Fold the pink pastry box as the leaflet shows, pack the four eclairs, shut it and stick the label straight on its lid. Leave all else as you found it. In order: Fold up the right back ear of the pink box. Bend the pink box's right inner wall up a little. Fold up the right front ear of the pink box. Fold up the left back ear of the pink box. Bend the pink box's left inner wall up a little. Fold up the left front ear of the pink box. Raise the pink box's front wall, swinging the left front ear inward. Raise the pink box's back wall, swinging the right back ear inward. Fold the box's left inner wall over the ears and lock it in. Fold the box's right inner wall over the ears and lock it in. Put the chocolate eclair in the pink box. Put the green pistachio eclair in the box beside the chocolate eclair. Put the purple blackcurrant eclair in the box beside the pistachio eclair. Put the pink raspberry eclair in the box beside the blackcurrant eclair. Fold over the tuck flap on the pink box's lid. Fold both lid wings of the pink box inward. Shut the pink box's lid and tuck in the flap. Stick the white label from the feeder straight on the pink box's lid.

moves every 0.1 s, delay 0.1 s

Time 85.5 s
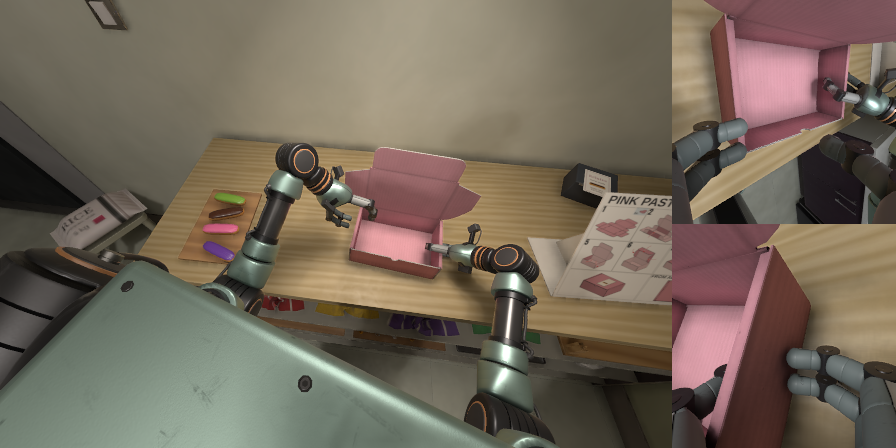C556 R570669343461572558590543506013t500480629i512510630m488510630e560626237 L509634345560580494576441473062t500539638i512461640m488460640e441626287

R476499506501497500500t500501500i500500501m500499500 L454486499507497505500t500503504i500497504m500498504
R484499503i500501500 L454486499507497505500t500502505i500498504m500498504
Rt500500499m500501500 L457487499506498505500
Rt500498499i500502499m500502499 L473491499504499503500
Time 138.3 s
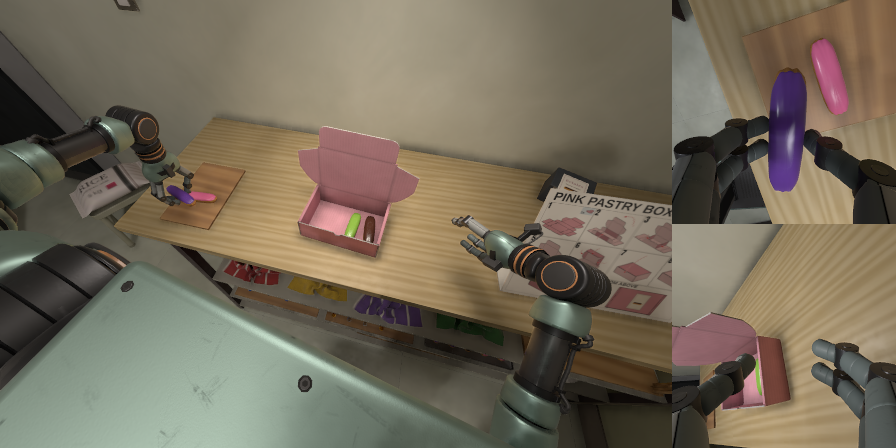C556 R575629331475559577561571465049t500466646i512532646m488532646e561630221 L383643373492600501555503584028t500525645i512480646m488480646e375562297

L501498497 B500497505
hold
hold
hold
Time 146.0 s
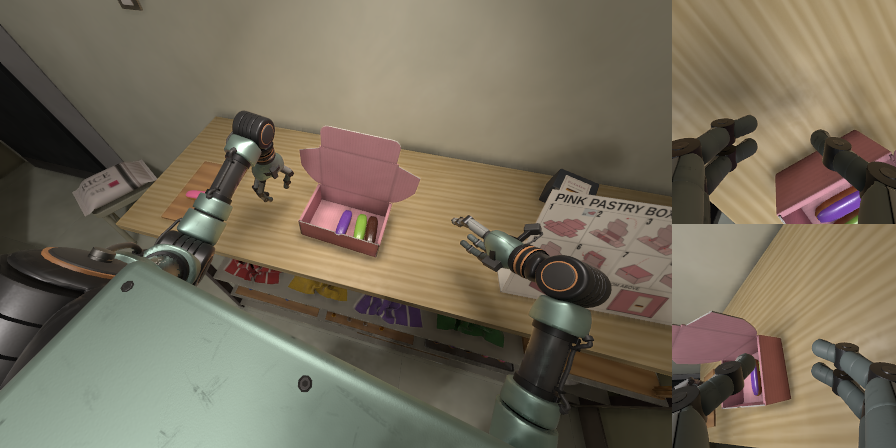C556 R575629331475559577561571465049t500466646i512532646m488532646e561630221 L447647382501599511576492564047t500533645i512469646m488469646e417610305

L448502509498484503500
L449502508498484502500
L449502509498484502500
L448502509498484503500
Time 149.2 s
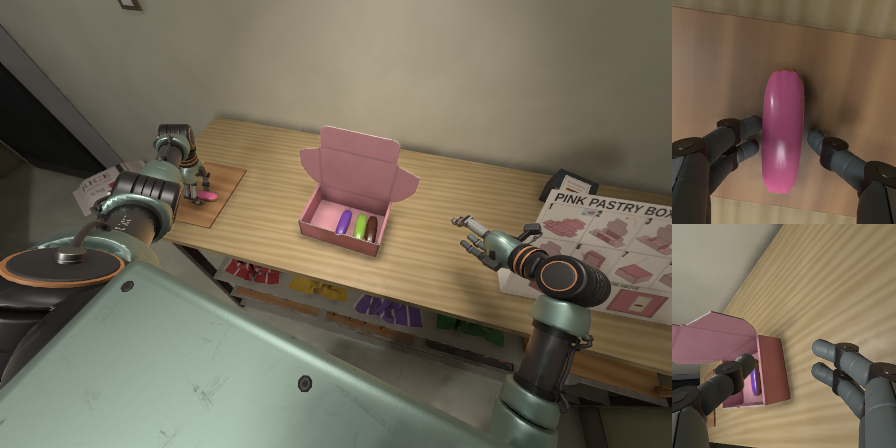C556 R575629332475559577561571465049t500466646i512532646m488532646e561630221 L382667396486599500516503599039t500529645i512475646m488471646e412589322

Lt500496500i500505500m500504500
Lt500496500i500505500m500504500
Lt500501500i500499500m500504500
Lt500501500i500499500m500504500
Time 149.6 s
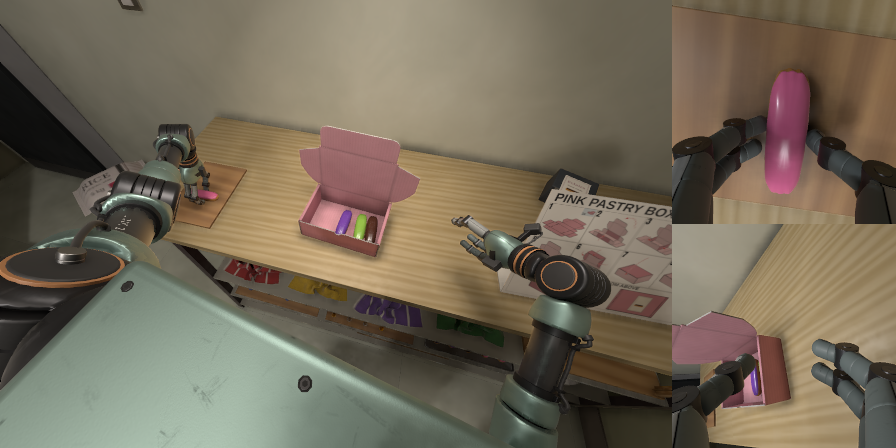C556 R575629332475559577561571465049t500466646i512532646m488532646e561630221 L382667396486599500516503599034t500527645i512478647m488474646e412589322

Lm500504500
Lm500504500
hold
Lm500504500
hold
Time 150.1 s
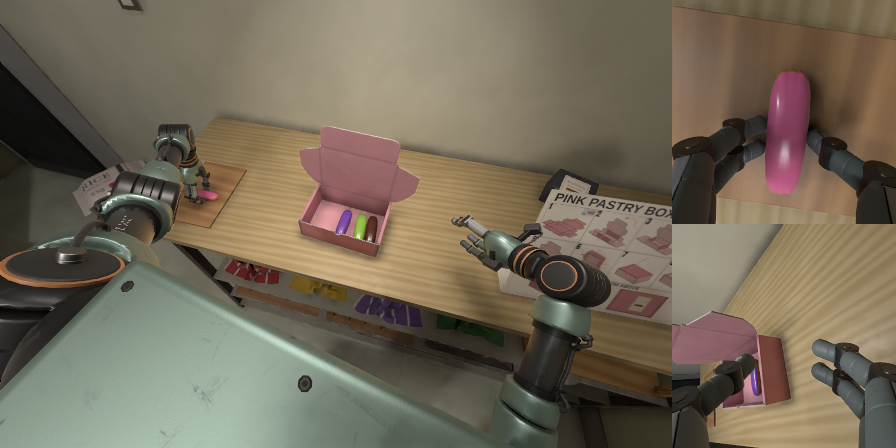C556 R575629332475559577561571465049t500466646i512532646m488532646e561630221 L382667396486599499516503599035t500529645i512477647m488476646e412589322

Lm500504500
Lt500497500i500503499m500501500
Lt500494498i500505498m500504499
Lt500493499i500506499
Lm500505499
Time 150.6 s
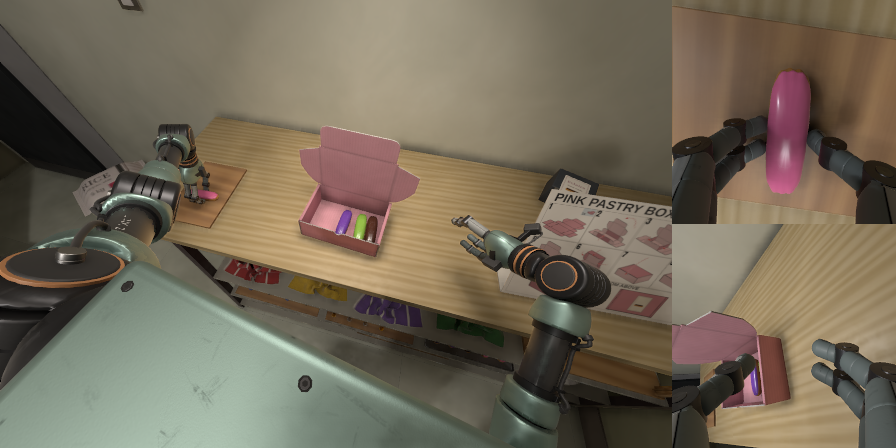C556 R575629332475559577561571465049t500466646i512532646m488532646e561630221 L382667396486599499516503599032t500528645i512479646m488477646e412589322

L500498498i500504499
L500492497i500505499m500505499
L500484498
L500476498t500494498
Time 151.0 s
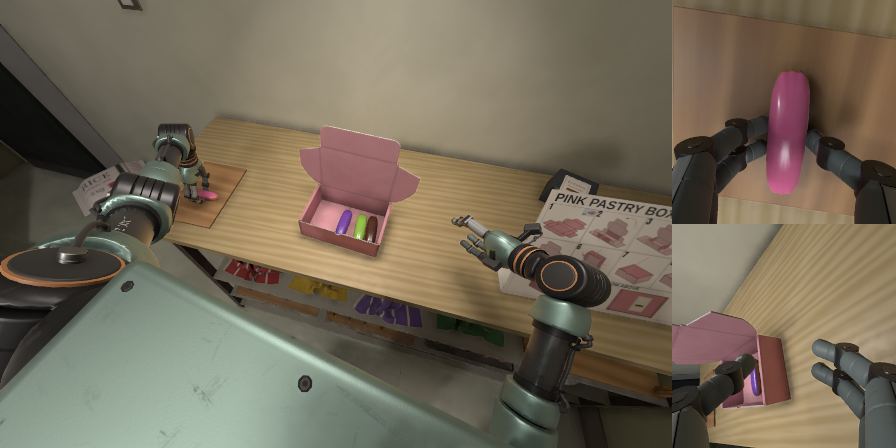C556 R575629331475559577561571465049t500466646i512532646m488532646e561630221 L382666395486599499516503599030t500527645i512480646m488479646e411590320

L501468498
L501460497
L500465498t500495499
L500481498m500504499
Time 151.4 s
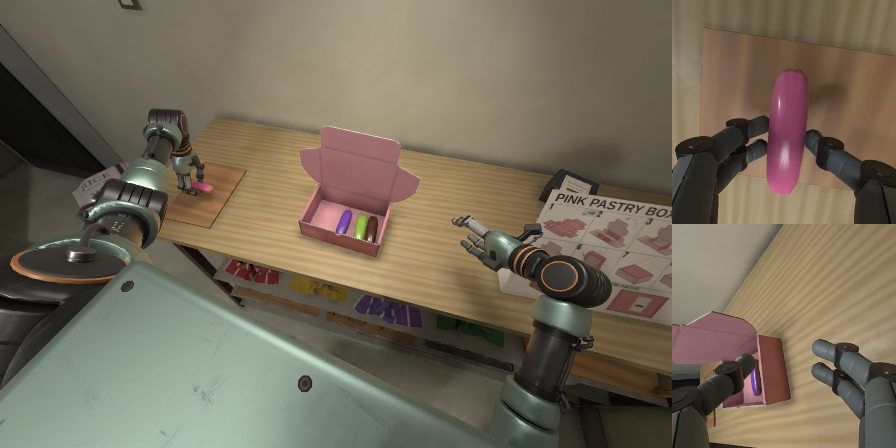C556 R575629331475559577561571465049t500466646i512532646m488532646e561630221 L382652395485599499516503599029t500526645i512480646m488479646e405590317

Lt500495499i500505498
hold
Li500505499
hold
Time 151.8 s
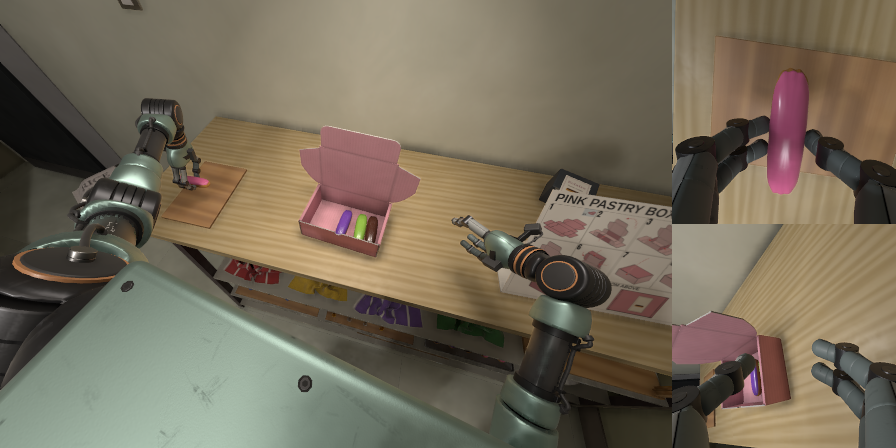C556 R575629331475559577561571465049t500466646i512532646m488532646e561630221 L382650395486599499516503599028t500526645i512481646m488479646e405589317

hold
L501498498
hold
L501498498
hold
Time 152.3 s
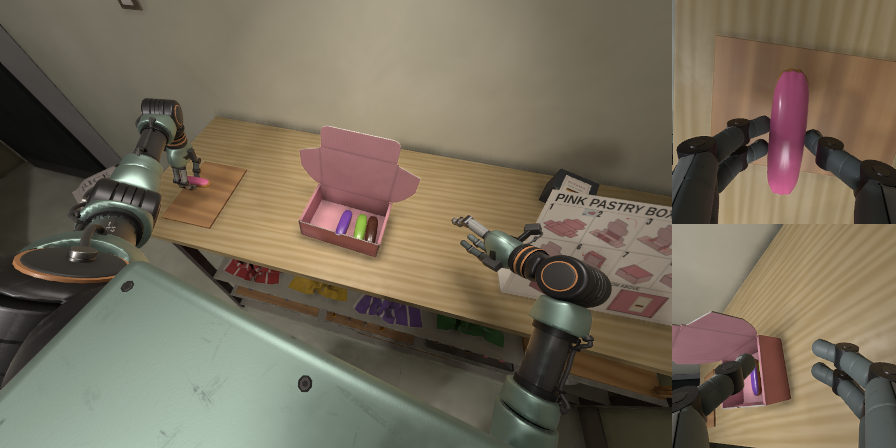C556 R575629331475559577561571465049t500466646i512532646m488532646e561630221 L382650395486599499516503599028t500526645i512481646m488479646e405589317

hold
L501498498497522500500
L501498498494545499500
L500498499492555499500
L503498498493554500500
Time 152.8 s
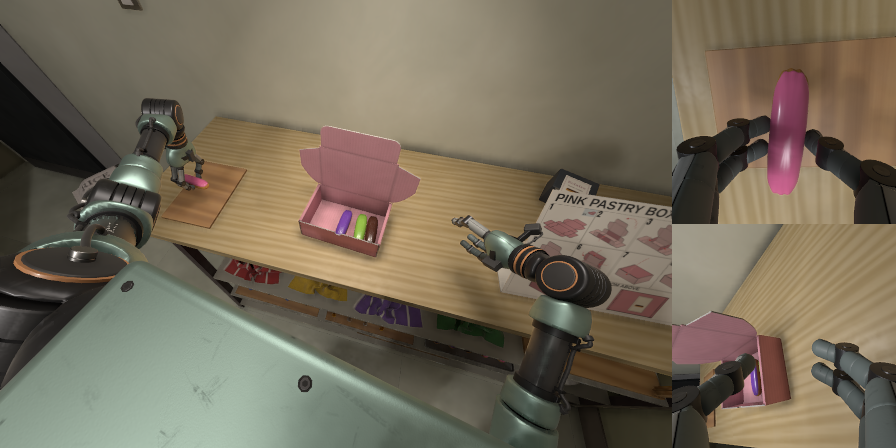C556 R575629331475559577561571465049t500466646i512532646m488532646e561630221 L382650395486599499553508584028t500526645i512481646m488479646e404589317

L522496495496542500500
L541494491500528500500
L552493488502520499500
L555493487503518499500
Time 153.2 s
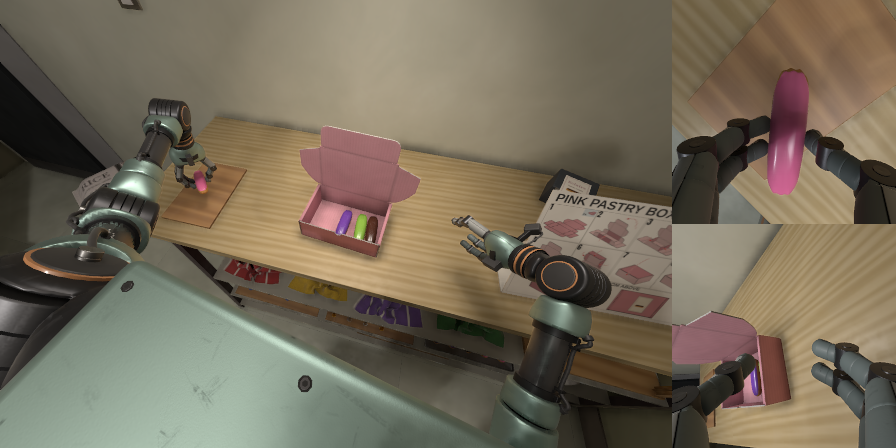C556 R575629331475559577561571465049t500466646i512532646m488532646e561630221 L393649393486599503589511545028t500525645i512481647m488479646e402595310

L556493488503518499500
L555494489503518500500
L554494490503518501500
L555494489503518501500t500496499i500503499m500502500
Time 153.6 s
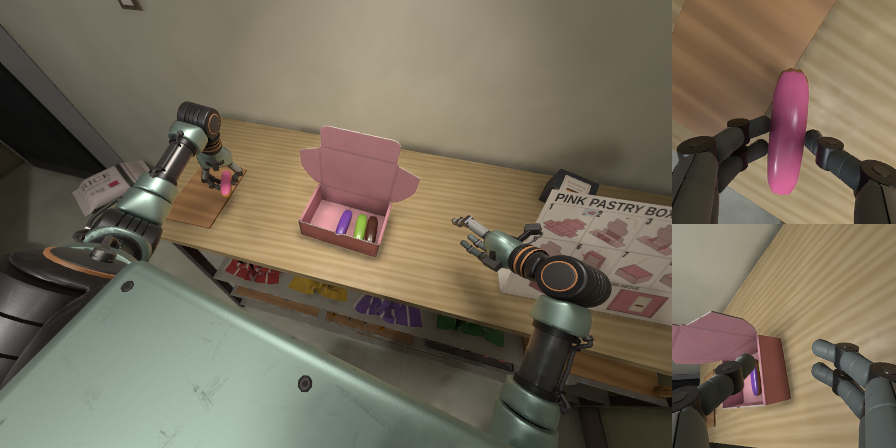C556 R575629331475559577561571465049t500466646i512532646m488532646e561630221 L416647389488599511597510520028t500525645i512481647m488479646e405602306

L555493489502518501500
L554493489502518501500
L554493489503518502500
L554494488503517502500
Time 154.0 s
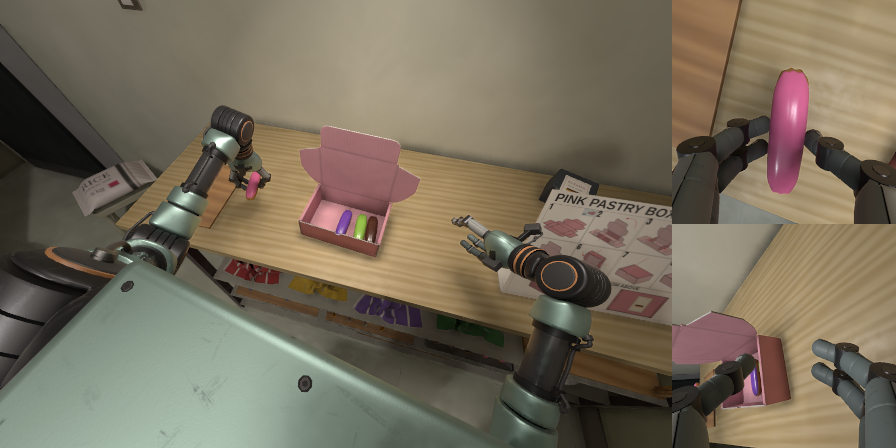C556 R575629331475559577561571465049t500466646i512532646m488532646e561630221 L439644385489598518599512494028t500526645i512481647m488479646e417611304

L554494488503515502500
L553495487503513502500
L554497485502510501500
L553499483501506501500
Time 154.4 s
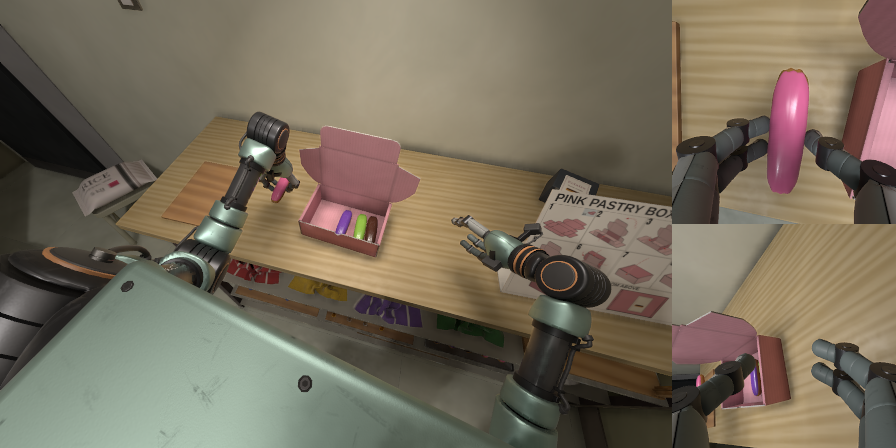C556 R575629331475559577561571465049t500466646i512532646m488532646e561630221 L461642380491597524595516474028t500526645i512481647m488479646e438619300

L554501481
L551503481500501500500
L544513484499501500500
L537526487498500501500
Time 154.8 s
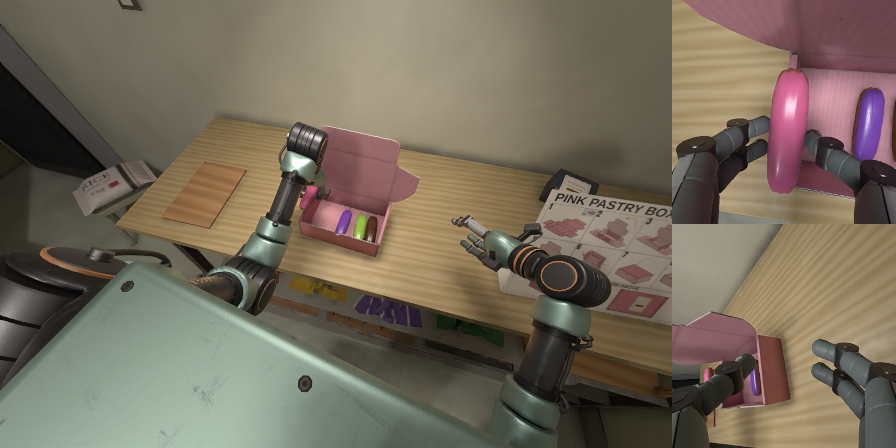C556 R575629331475559577561571465049t500466646i512532646m488532646e560630221 L483644373491596525594516470029t500526645i512481647m488479646e460622292

L522540493496500502500
L508547498495500502500
L500545500
L498535500t500497499m500503499
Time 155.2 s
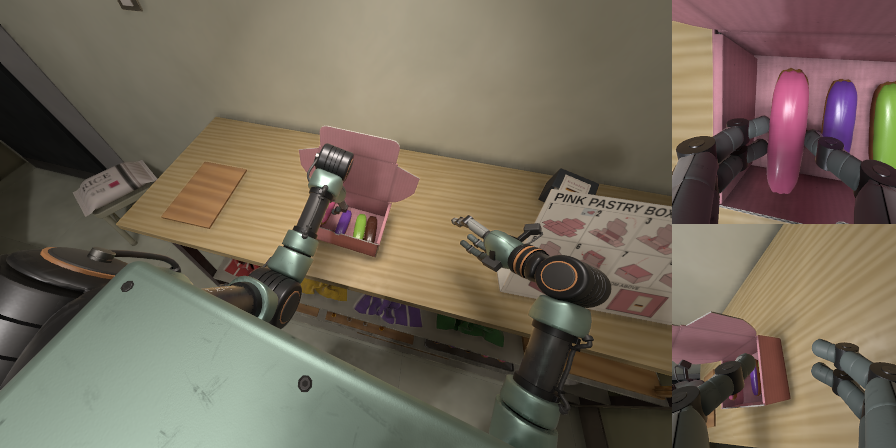C556 R574629331475559577561571465049t500466646i512532646m488532646e560630221 L491661371488597519594517469029t500526645i512481647m488479646e465623289

L499520499t500499500i500501500m500501500
Lt500501500i500499500m500499500
Lt500502500i500498500m500498500
Lt500504500i500497500m500497500
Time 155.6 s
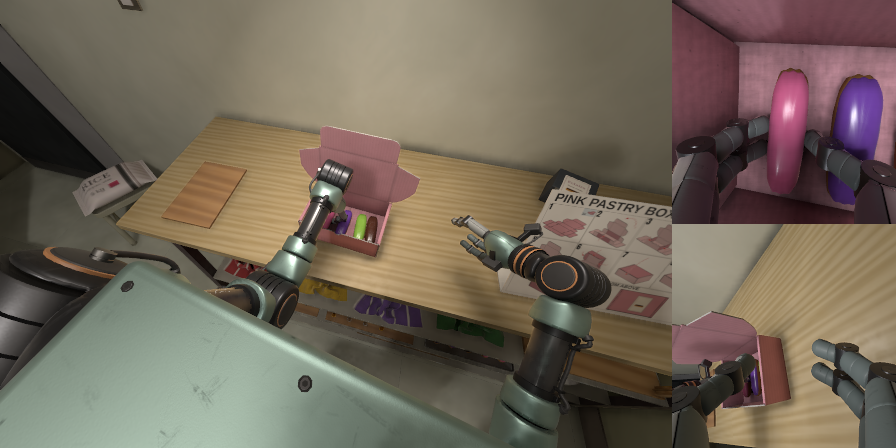C556 R575629331475559577561571465049t500466646i512532646m488532646e561630221 L491668371488598519594517469030t500526645i512480647m488478647e464623288

Lt500505500i500496500m500496500
hold
L499500499t500504501
Lt500504501
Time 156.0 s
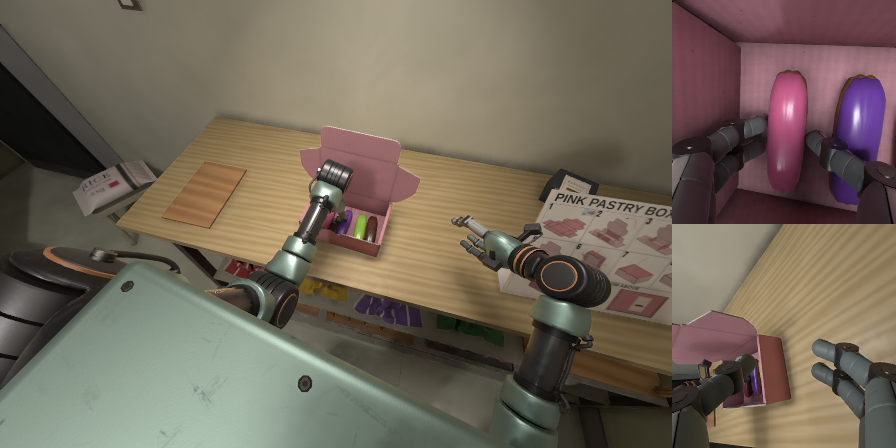C556 R575629331475559577561571465049t500466646i512532646m488532646e561630221 L491668371489598519594517469037t500529645i512476647m488475647e464623288

hold
Lt500504501m500498500
Lt500505501
hold
L500498499
L500488499t500506501
L499475500t500506501i500496500m500495500
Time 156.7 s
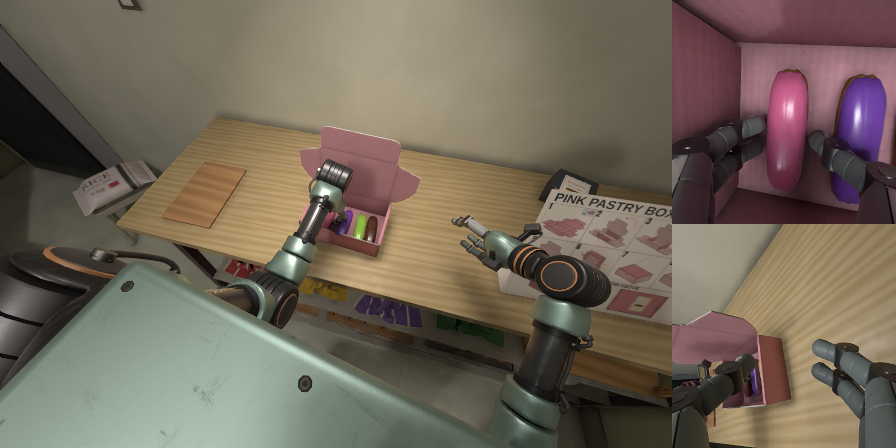C556 R575629331475559577561571465049t500466646i512532646m488532646e561630221 L491666370489598519594517469042t500533646i512475647m488473647e464623288

L499461499502500499500t500499500i500495500m500497500
L497454498504500498500t500496500
L487459501504500499500
L473467507504500499500m500501500
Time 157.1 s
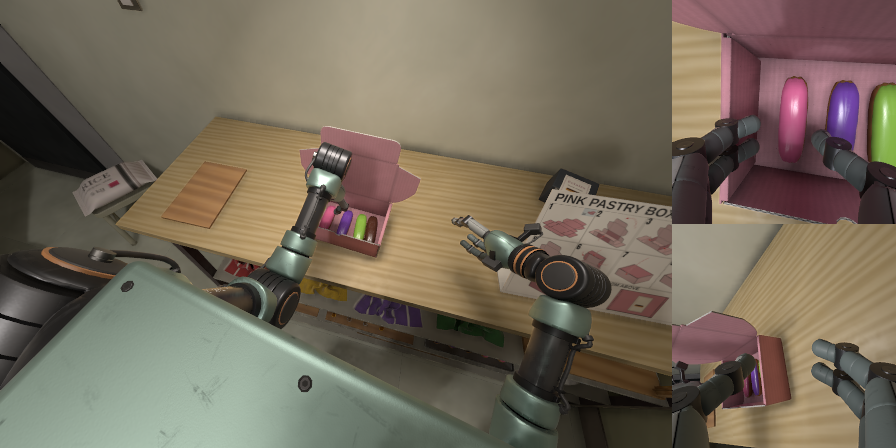C556 R574629331475559577561571465049t500466646i512532646m488532646e560630221 L489650371490597523594517470044t500532646i512471647m488470647e464623290

L462478512
L456487515t500499500i500501500
L453492516t500499500
L454492516
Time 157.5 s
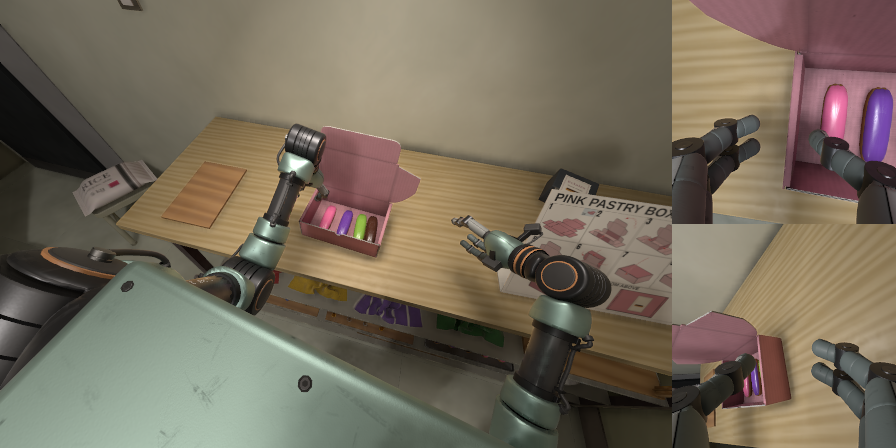C556 R575629331475559577561571465049t500466646i512532646m488532646e561630221 L472643377491596525594516470042t500531646i512471647m488471647e447621297

L453492515t500499500m500501500
L456492514
L471495509
L489497503
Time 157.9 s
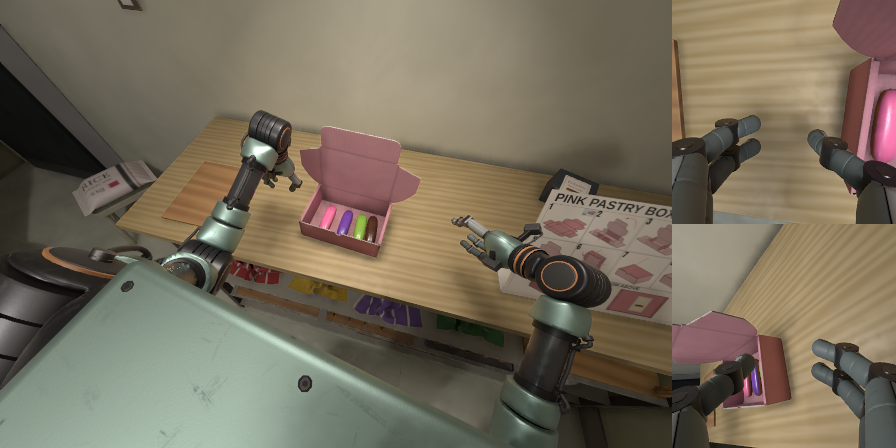C556 R575629331475559577561571465049t500466646i512532646m488532646e561630221 L455641383491596525594516470041t500530646i512471647m488472647e428616303

hold
hold
hold
hold
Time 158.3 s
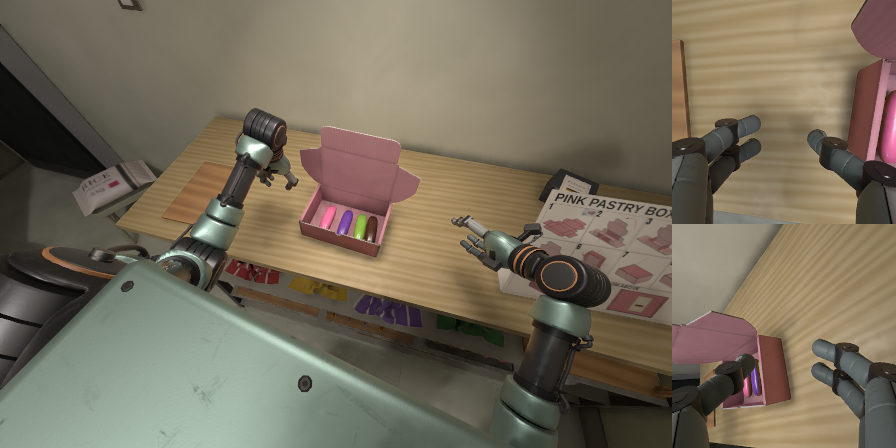C556 R575629331475559577561571465049t500466646i512532646m488532646e561630221 L455641383491596525594516470041t500530646i512471647m488472647e428616303

B502507502
B505520506
B508536510
B510548514
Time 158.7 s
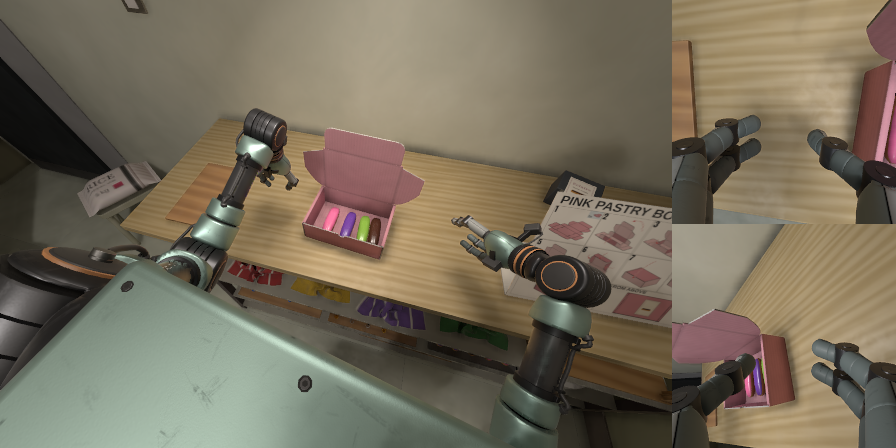C556 R574629332474559577560572465049t500466646i512532646m488532646e558630223 L454640384490596526594517470041t500530646i512472647m488472647e425616305

B512555516
B513559517
B512555515
B510545513
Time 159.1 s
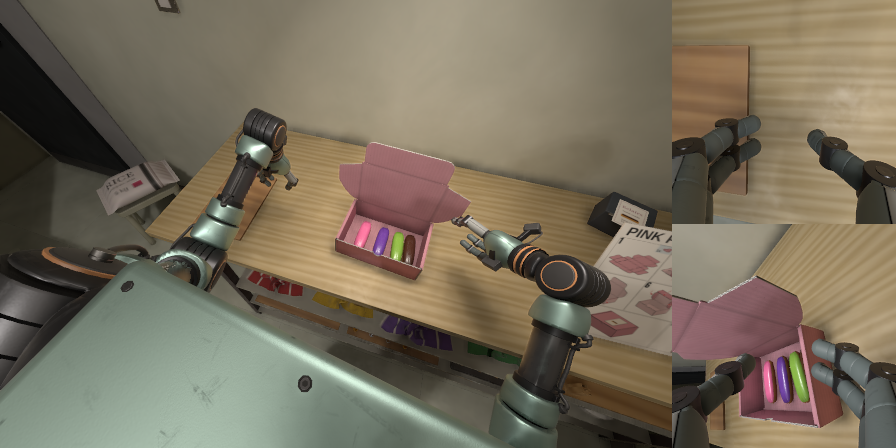C556 R575629331475559577561571465049t500466646i512532646m488532646e562630220 L455641383491596525594516470041t500530646i512472647m488472647e429616302

B507531509
B504517505
hold
hold
